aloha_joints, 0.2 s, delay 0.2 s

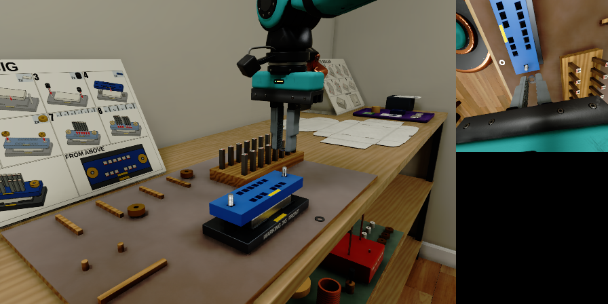R joints 23 -7 106 0 81 69, 539 -203 120, 0 0 -100, 100 -3 0, 15. Camera 287 272 258, 60 -75 -28, -79 -62 -1
[0.401, -0.129, 1.856, -0.002, 1.410, 1.198, 0.14]

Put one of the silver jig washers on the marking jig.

[0.385, -0.148, 1.914, 0.001, 1.376, 1.212, 0.11]
